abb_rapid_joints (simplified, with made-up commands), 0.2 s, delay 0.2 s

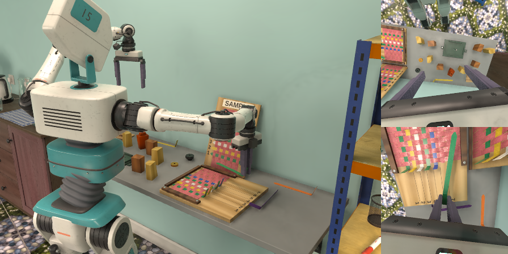R joints 64 94 -72 95 -90 82 -58, 346 -569 119, -1 -1 -100, 86 -52 0, 15. L joints 132 8 -115 60 -46 98 -134, 504 66 407, 0 0 -100, 0 100 0, 128. Torso joints 388. Base. Camera -1012 -879 816, 87 36 -34, 38 -92 -1
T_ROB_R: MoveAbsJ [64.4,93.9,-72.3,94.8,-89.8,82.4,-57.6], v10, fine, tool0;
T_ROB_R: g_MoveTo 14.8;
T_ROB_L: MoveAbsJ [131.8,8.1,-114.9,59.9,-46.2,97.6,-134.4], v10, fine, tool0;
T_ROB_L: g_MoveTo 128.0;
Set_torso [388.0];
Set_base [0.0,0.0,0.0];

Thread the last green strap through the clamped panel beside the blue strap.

T_ROB_R: MoveAbsJ [60.8,93.6,-74.0,78.0,-87.0,77.7,-87.0], v400, fine, tool0;
T_ROB_R: g_MoveTo 9.8;
T_ROB_L: MoveAbsJ [131.7,8.0,-114.9,59.9,-46.2,97.6,-134.4], v10, fine, tool0;
Set_base [0.1,-0.1,0.0];
